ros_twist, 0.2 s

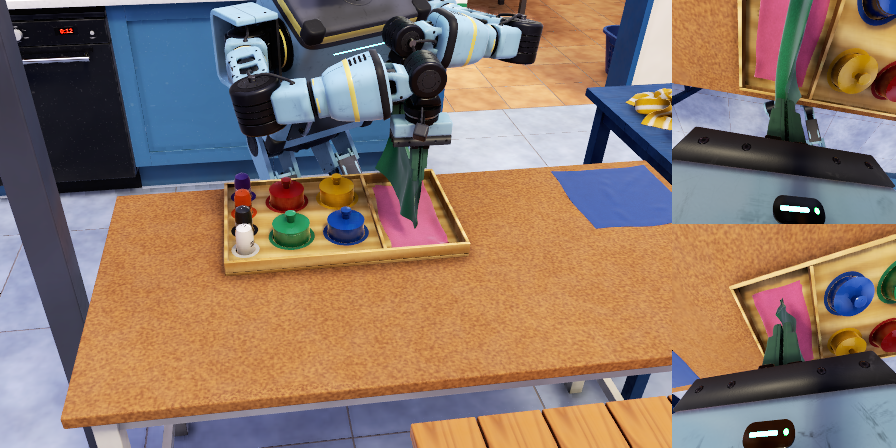R 544 -130 169, 0 0 -100, -46 -89 -1, 2. L 366 -39 169, 1 0 -100, -47 -88 0, 2. Base. Camera 1414 -898 838, -69 45 -57, 55 84 0

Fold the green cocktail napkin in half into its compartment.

right_twist: {linear: {x: -0.016, y: -0.075, z: -0.009}, angular: {x: 0.01, y: 0.00, z: 0.03}}
right_gripper: {position: 0.003}
left_twist: {linear: {x: -0.019, y: -0.077, z: -0.012}, angular: {x: 0.00, y: 0.00, z: 0.02}}
left_gripper: {position: 0.003}
cmd_vel: {linear: {x: 0.000, y: 0.000}, angular: {z: 0.00}}
